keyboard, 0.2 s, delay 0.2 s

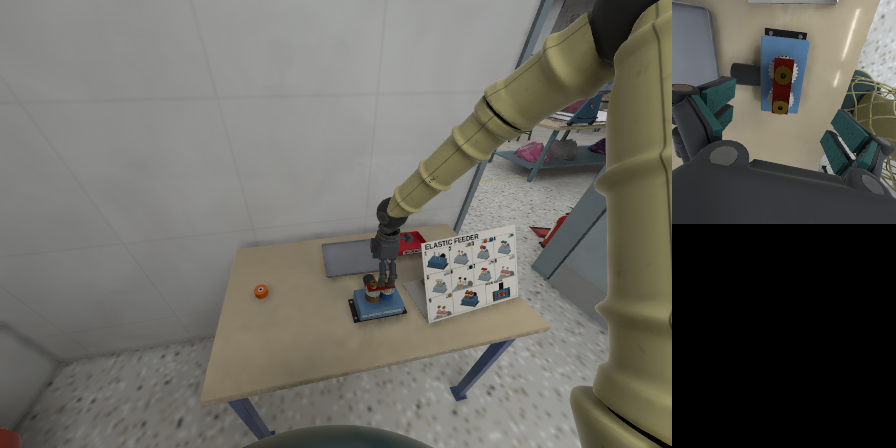R 156 569 519, 0 100 -1, -1 -1 -100, 112. Camera 782, 0 59 81, 100 0 0

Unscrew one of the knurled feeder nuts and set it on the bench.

> a6 f11 q1 x40
